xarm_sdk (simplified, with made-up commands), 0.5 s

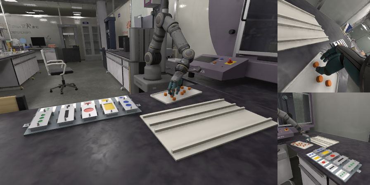R 454 -67 843, 3 -6 -100, 34 -94 7, 27, tips 13 20 104, 18 59 106, 4 59 106. Base. Camera 1048 -503 1112, -87 34 -35, 37 93 -1
arm.set_servo_cartesian([454.0, -66.6, 843.2, 176.1, -0.1, 20.2])
arm.set_gripper_position(284)
arm.move_thumb(12.9, 19.6, 104.4)
arm.move_index(17.7, 58.8, 105.5)
arm.move_middle(3.5, 59.5, 105.6)
base.move(0.0, 0.0, 0.0)

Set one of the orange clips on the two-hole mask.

arm.set_servo_cartesian([453.5, -68.7, 842.0, 176.1, -0.2, 20.1])
arm.set_gripper_position(286)
arm.move_thumb(13.0, 19.2, 104.5)
arm.move_index(17.6, 59.1, 105.6)
base.move(0.0, -0.1, 0.0)
